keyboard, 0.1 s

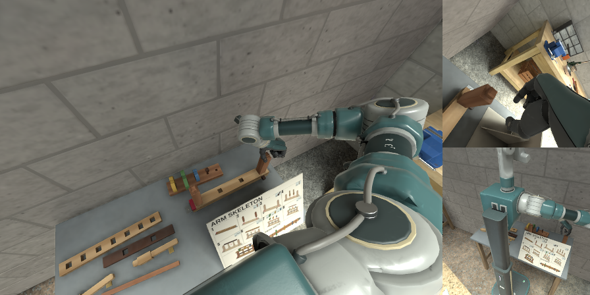R 194 614 364, 11 97 -23, 89 1 46, 17, tips 15 24 124, 15 69 125, 6 44 74, -10 41 66, -21 39 59. Base. Head -27 56. Camera 867, 0 83 56, 100 0 0

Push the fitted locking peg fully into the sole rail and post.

> a5 f4 w8 x1
